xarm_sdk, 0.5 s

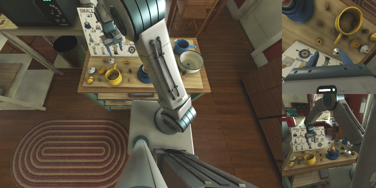R 480 348 154, 0 -1 -100, -57 82 -1, 69. Base. Head 3 69. Camera -21 153 678, 36 2 -93, 5 -100 0
arm.set_servo_cartesian([480.0, 347.6, 154.4, -179.7, -0.5, -145.2])
arm.set_gripper_position(530)
base.move(0.0, 0.0, 0.0)
head.move(3.0, 68.8)

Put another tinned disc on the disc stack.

arm.set_servo_cartesian([509.4, 422.4, 73.1, -179.5, 0.0, -136.2])
